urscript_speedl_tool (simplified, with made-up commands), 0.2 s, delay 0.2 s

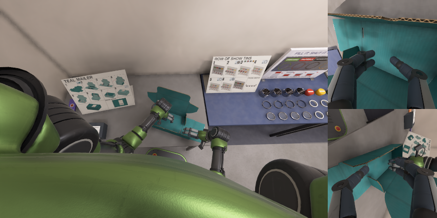R 158 886 193, -78 56 28, -53 -83 19, 59, tips 0 -39 146, 12 37 147, -12 37 147. L 32 940 304, 42 90 -13, -86 44 26, 33, tips 0 26 145, 12 -25 147, -12 -24 146. Base. Camera 1002, 0 92 38, 100 0 0

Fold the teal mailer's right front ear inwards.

right: speedl(in_tool([0.000, 0.000, 0.000, 0.00, 0.00, 0.00]), a=5)
right: rq_move(135)
right: set_thumb([0.000, 0.000, 0.000])
right: set_index([0.000, 0.000, 0.000])
right: set_middle([0.000, 0.000, 0.000])
left: speedl(in_tool([0.001, 0.021, 0.047, 0.00, 0.00, 0.00]), a=5)
left: rq_move(188)
left: set_thumb([0.000, 0.000, 0.000])
left: set_index([0.000, 0.000, 0.000])
left: set_middle([0.000, 0.000, 0.000])
set_base([0.000, 0.000, 0.00])
